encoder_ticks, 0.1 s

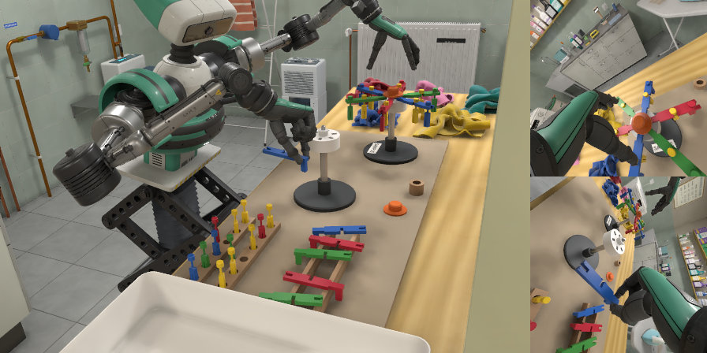R joints 81 74 -45 121 97 -71 -36, 487 -222 200, 42 -12 -90, 29 96 0, 2, tips 15 34 124, 16 57 126, 6 45 63, -10 42 56, -22 42 51. L joints 117 59 -76 100 75 -92 48, 562 274 266, 0 -1 -100, -98 -18 0, 96, tips 15 12 123, 21 -106 124, 4 -106 125, -13 -107 122, -28 -104 102. Torso joints 193. Base. Camera 851 -1135 640, -40 80 -44, 91 42 -7
2965,2893,1539,3425,3148,1243,1642,2,15,34,124,16,57,126,6,45,63,-10,42,56,-22,42,51,3384,2723,1180,3183,2900,1003,2593,96,15,12,123,21,-106,124,4,-106,125,-13,-107,122,-28,-104,102,193,0,0,2048

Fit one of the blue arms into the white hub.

3016,2817,1535,3476,3080,1188,1802,0,16,46,120,17,45,121,6,45,63,-11,42,56,-21,42,51,3384,2723,1180,3184,2900,1004,2593,96,15,12,123,21,-106,124,4,-106,125,-13,-107,122,-28,-104,102,193,0,0,2048
